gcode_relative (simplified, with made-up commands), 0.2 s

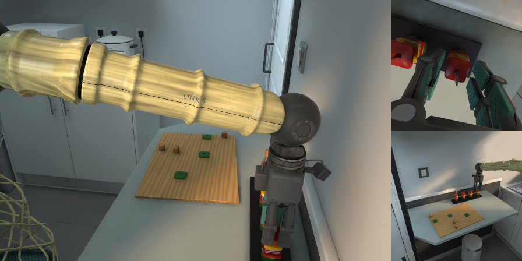R 893 -653 95, 0 1 -100, -37 -93 -1, 46. Camera 637 -1072 525, 20 88 -43, 98 -22 1

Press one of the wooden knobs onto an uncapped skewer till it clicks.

G91 G1 X0.0 Y-0.2 Z3.5
